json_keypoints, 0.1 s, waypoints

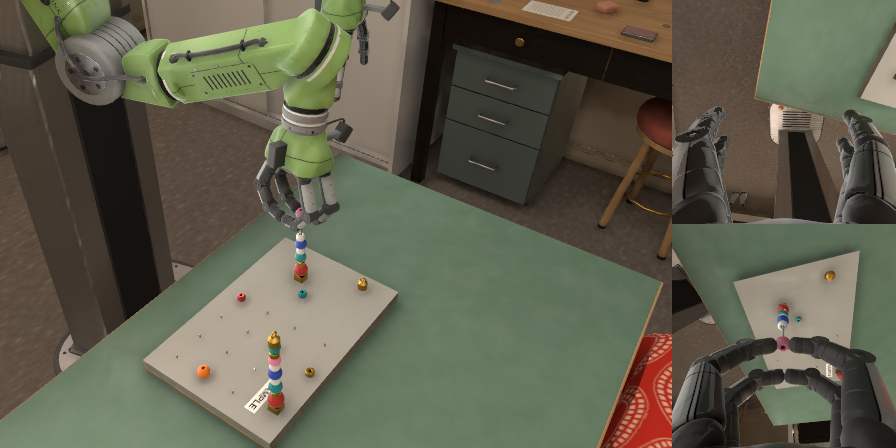R 416 -207 146, -6 -13 -99, 91 -41 0, 10, tips 18 -14 131, 18 12 131, -18 7 128, -18 -7 128. L 372 111 223, 0 0 -100, 0 -100 0, 126, tips 18 74 147, 18 -74 147, -18 -74 147, -18 74 147. Base. Camera 699 -861 726, -24 73 -63, 94 34 4
{"right": {"points": [423.8, -191.5, 264.4, 402.8, -201.1, 145.7, 430.1, -213.5, 145.7], "thumb": [18.4, -13.7, 130.7], "index": [18.4, 12.3, 131.0], "middle": [-18.4, 7.4, 128.4], "ring": [-18.4, -7.4, 128.3]}, "left": {"points": [372.2, 111.5, 343.3, 372.0, 38.4, 223.3, 372.0, 184.5, 223.3], "thumb": [18.4, 74.0, 146.6], "index": [18.4, -74.1, 146.5], "middle": [-18.4, -74.1, 146.5], "ring": [-18.4, 74.1, 146.5]}, "base": [0.0, 0.0, 0.000]}

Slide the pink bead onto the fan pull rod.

{"right": {"points": [423.0, -191.4, 251.5, 406.8, -203.0, 132.8, 425.1, -211.1, 132.7], "thumb": [18.4, -10.0, 129.0], "index": [18.4, 6.5, 128.4], "middle": [-18.4, 6.9, 128.2], "ring": [-18.4, -6.9, 128.1]}, "left": {"points": [372.6, 111.9, 343.1, 372.5, 38.9, 223.1, 372.5, 185.0, 223.1]}, "base": [-0.2, 0.1, 0.000]}
